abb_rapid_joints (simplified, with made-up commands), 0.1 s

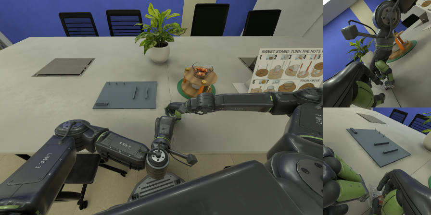R joints 76 68 -98 127 -126 38 -120, 396 -153 13, -12 33 -94, 94 33 0, 9, tips 17 29 107, 18 64 108, 6 43 74, -10 40 67, -22 39 60. L joints 66 3 -106 126 -10 -100 93, 339 -130 57, 49 -25 -83, -75 36 -55, 11, tips 15 -28 125, 16 -66 125, 6 -43 74, -10 -40 66, -22 -39 59. Torso joints 293. Base. Head -16 50. Camera 95 -23 507, 61 -17 -77, -27 -96 0
T_ROB_R: MoveAbsJ [75.8,67.6,-97.8,127.3,-126.5,38.4,-119.8], v10, fine, tool0;
T_ROB_R: g_MoveTo 9.2;
T_ROB_R: Set_thumb [17.1,29.4,106.8];
T_ROB_R: Set_index [17.7,64.1,107.8];
T_ROB_R: Set_middle [6.3,43.2,74.3];
T_ROB_R: Set_ring [-9.7,40.2,66.6];
T_ROB_R: Set_little [-21.5,39.0,60.0];
T_ROB_L: MoveAbsJ [65.7,3.4,-105.7,126.2,-9.9,-99.6,92.6], v10, fine, tool0;
T_ROB_L: g_MoveTo 11.3;
T_ROB_L: Set_thumb [15.2,-28.3,124.6];
T_ROB_L: Set_index [15.5,-65.8,125.2];
T_ROB_L: Set_middle [6.4,-43.5,74.1];
T_ROB_L: Set_ring [-9.7,-40.0,65.9];
T_ROB_L: Set_little [-21.6,-39.4,59.1];
Set_torso [293.0];
Set_base [0.0,0.0,0.0];
Set_head [-15.6,50.4];

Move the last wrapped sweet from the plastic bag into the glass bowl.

T_ROB_R: MoveAbsJ [75.0,67.3,-97.9,126.9,-127.6,38.0,-119.3], v40, fine, tool0;
T_ROB_R: Set_thumb [17.2,29.3,106.9];
T_ROB_R: Set_index [17.7,63.9,108.1];
T_ROB_R: Set_middle [6.3,43.3,74.5];
T_ROB_R: Set_ring [-9.8,40.2,66.7];
T_ROB_R: Set_little [-21.4,39.0,60.1];
T_ROB_L: g_MoveTo 11.8;
T_ROB_L: Set_thumb [15.2,-28.4,124.6];
T_ROB_L: Set_index [15.6,-66.0,125.6];
T_ROB_L: Set_middle [6.3,-43.6,74.3];
T_ROB_L: Set_ring [-9.8,-39.9,65.9];
T_ROB_L: Set_little [-21.5,-39.4,59.1];
